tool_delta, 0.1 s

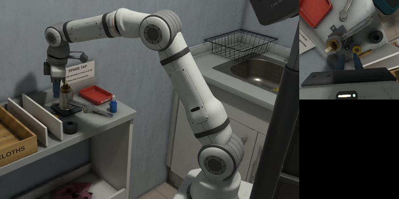R -288 618 1179, -11 99 10, 28 13 -95, 26. Camera 724, 4 47 88, 100 -7 0

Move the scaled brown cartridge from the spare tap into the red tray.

R507481467507494535500
